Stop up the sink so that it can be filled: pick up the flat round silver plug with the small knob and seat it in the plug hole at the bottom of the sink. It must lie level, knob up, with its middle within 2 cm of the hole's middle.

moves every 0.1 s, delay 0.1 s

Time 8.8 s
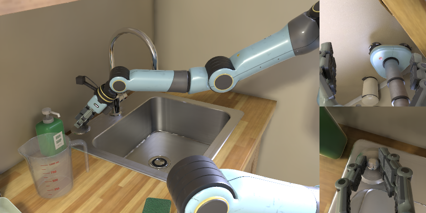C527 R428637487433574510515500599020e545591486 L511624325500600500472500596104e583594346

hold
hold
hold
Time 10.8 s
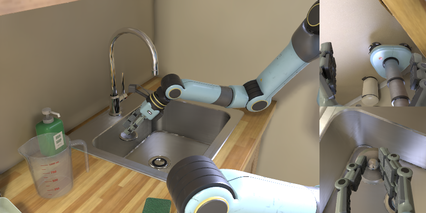C527 R471649493433574503505500600020e584621511 L511624325500600500472500596104e583594346

R534542520
R530540520500499500500
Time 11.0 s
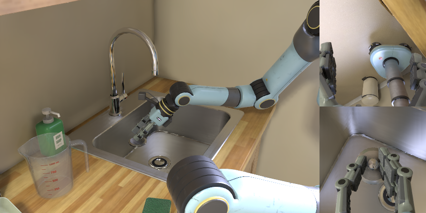C527 R478658497432574502503501600020e593622517 L511624325500600500472500596104e583594346

R527539518500499499500
R524535516
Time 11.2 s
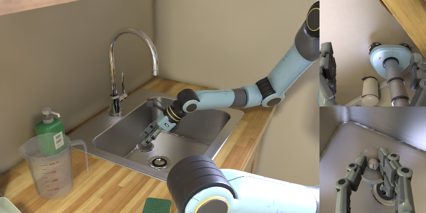C527 R484666502432574501502500600020e599622522 L511624325500600500472500596104e583594346

R521532513
R517528511
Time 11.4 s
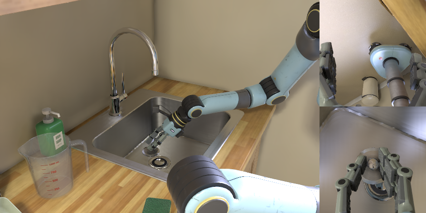C527 R489674505433574501502501600020e604622524 L511624325500600500472500596104e583594346

R514526508500500500500
R509522505
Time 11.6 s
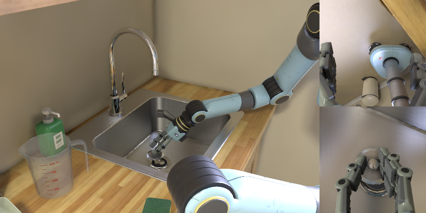C527 R493680508433574501502500600020e607622525 L511624325500600500472500596104e583594346

R506519503
R504514502
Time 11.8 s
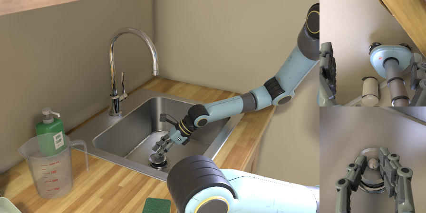C527 R495685509433574501502501600020e608622524 L511624325500600500472500596104e583594346

R502510501
R501505500
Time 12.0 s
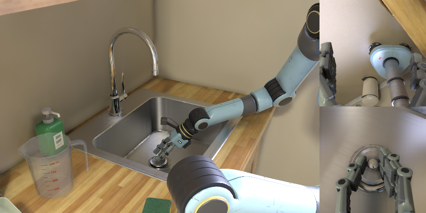C527 R496688510433574501501501600020e609623523 L511624325500600500472500596104e583594346

hold
hold
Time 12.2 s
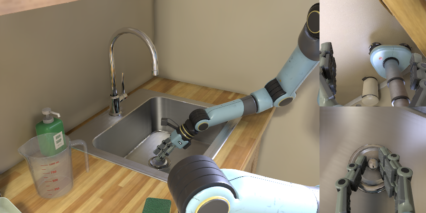C527 R496689510432573501501501600020e609623523 L511624325500600500472500596104e583594346

R501502500500500499510
R501500500500500499532
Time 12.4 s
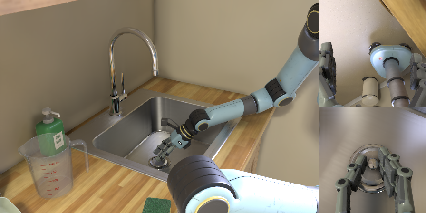C527 R496689510432573501501501600020e609623523 L511624325500600500472500596104e583594346

hold
hold
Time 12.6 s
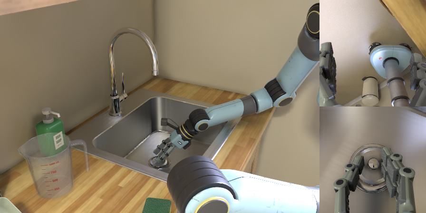C527 R496689509433574501501501600035e609623523 L511625325500600500472500596104e583594346

hold
R500498500
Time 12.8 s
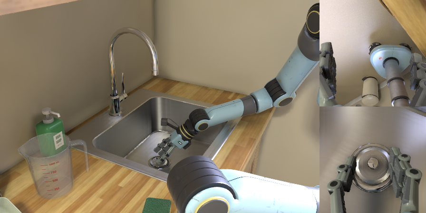C527 R496689510433574501501501600052e609623523 L511624325500600500472500596104e583594346

R501489500
R502478499500500500519
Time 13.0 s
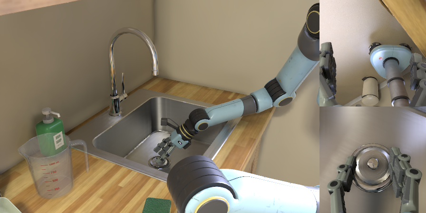C527 R496688510433574501502501600052e609623523 L511624325500600500472500596104e583594346

R503466497
R506460494500500500540
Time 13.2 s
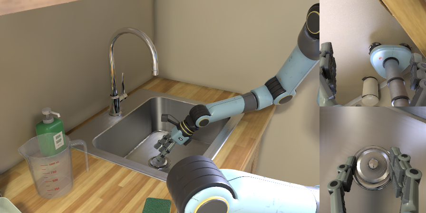C527 R496683509433574501502501600054e609622525 L511624325500600500472500596104e583594346

R508455491500500500536
R510454488500500500534
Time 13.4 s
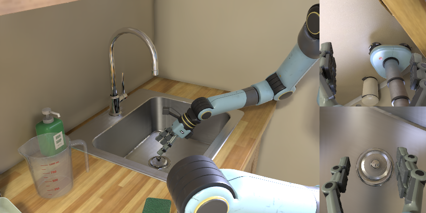C527 R498674508433574501502500600076e610619530 L511624325500600500472500596104e583594346

R511456487
R511460488
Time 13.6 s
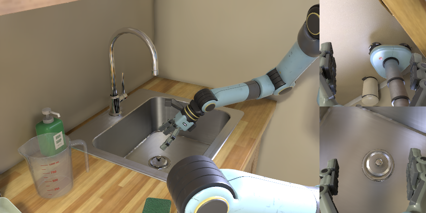C527 R500664506433574501502500600103e611616534 L511624325500600500472500596104e583594346

R508466491
R506474493
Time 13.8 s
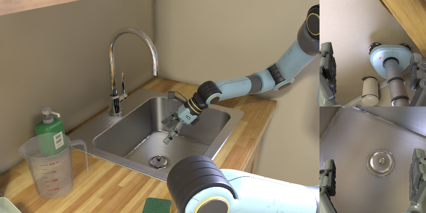C527 R502656503433574501502500600104e611613538 L511624325500600500472500596104e583594346

R503485496
hold
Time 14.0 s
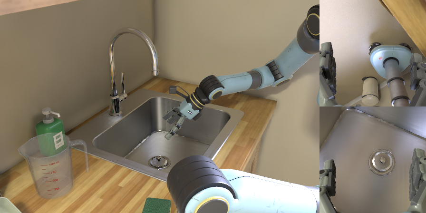C527 R503652502433574501502500600104e610610541 L511624325500600500472500596104e583594346

hold
hold
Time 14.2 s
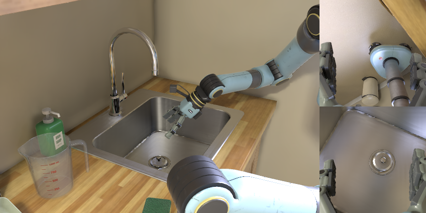C527 R503651502433574501502500600104e610610541 L511624325500600500472500596104e583594346

hold
hold
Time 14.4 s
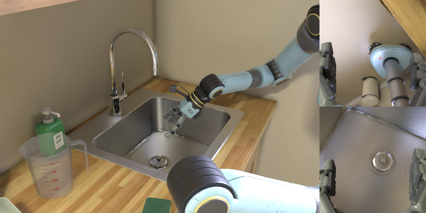C527 R503651502433574501502500600104e610610541 L511624325500600500472500596104e583594346

hold
hold
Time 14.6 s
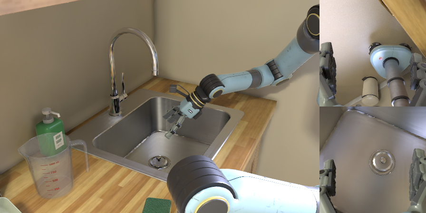C527 R503651502433574501502500600104e610610541 L511624325500600500472500596104e583594346

hold
hold
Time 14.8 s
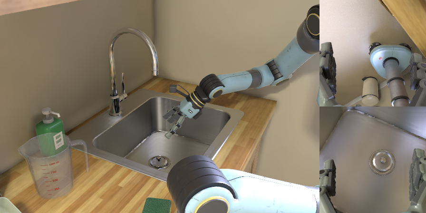C527 R503651502433574501502500600104e610610541 L511624325500600500472500596104e583594346

done
